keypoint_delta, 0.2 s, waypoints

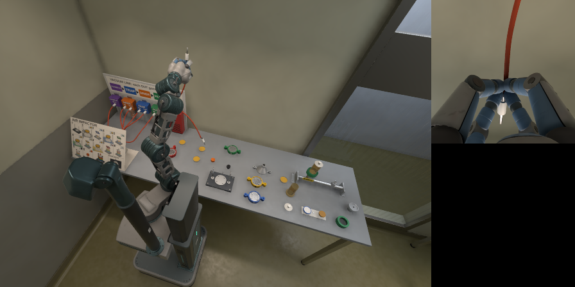R -121 474 945, 19 11 98, -68 -70 21, 5, tips 0 -9 157, 12 0 156, 0 15 159, -13 0 159. Base. Camera 1183, 5 75 67, 100 -6 0

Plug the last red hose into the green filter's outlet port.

R500500500497496501503503499t500524484i467500475m500460470r539500470 B613500496
